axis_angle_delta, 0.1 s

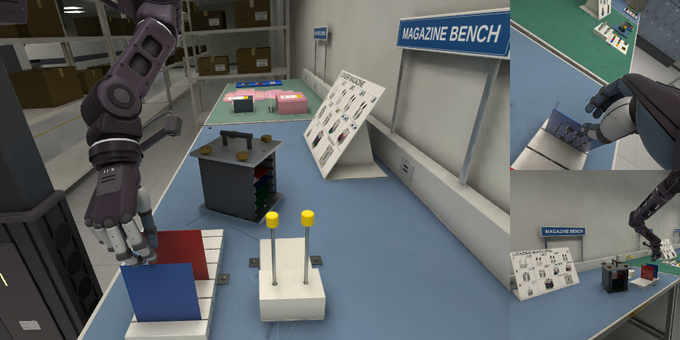R -346 -450 165, 0 -21 -98, -100 0 0, 14, tips 12 26 104, 20 52 106, 5 53 105, -8 34 56, -18 32 50. Base. Camera -647 -610 415, 90 3 -43, 1 -100 -6

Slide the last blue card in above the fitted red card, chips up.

position: 0.1 0.0 -0.1; rotation: -0.69 -0.60 -0.40 0.2; thumb: 0.0 0.0 0.0; index: 0.0 0.0 0.0; middle: 0.0 0.1 0.0; ring: 0.0 0.0 0.0; little: 0.1 0.0 -0.1
